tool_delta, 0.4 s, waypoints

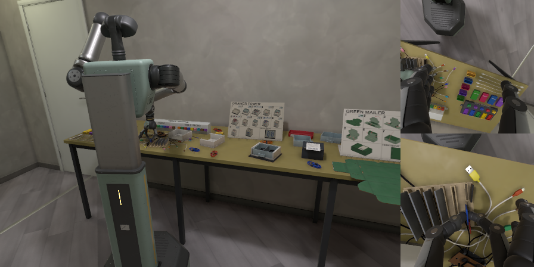R -398 614 1720, -6 100 1, -99 -6 14, 0, tips 0 -9 145, 23 91 137, 0 7 147, -23 91 138. L -692 323 1638, 0 100 0, -99 0 10, 126, tips 0 76 145, 23 -74 147, 0 -74 147, -23 -74 147. Base. Camera 659, -1 32 95, 100 4 0

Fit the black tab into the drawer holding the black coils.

R502483501507500498500t500504498i500500500m500493497r500500500 L500500500 B500500500
